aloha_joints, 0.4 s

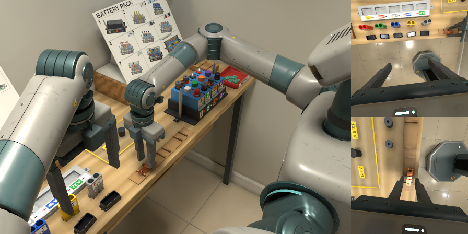R joints 96 18 -98 105 -86 83 6, 543 -7 49, -1 0 -100, -99 16 1, 38. L joints 124 56 -92 120 -60 102 -113, 451 288 291, 0 0 -100, 0 -100 0, 128. Torso joints 618. Base. Camera 81 565 803, 41 -67 -62, -85 -53 0
[2.168, 0.972, -1.611, 2.088, -1.049, 1.789, -1.974, 1.00, 1.672, 0.307, -1.709, 1.826, -1.501, 1.447, 0.098, 0.30, 0.618, 0.000, 0.000, 0.000]

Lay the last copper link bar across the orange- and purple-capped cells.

[2.168, 0.972, -1.611, 2.088, -1.049, 1.789, -1.974, 1.00, 1.643, 0.310, -1.727, 1.830, -1.535, 1.428, 0.102, 0.30, 0.618, 0.000, 0.000, 0.000]
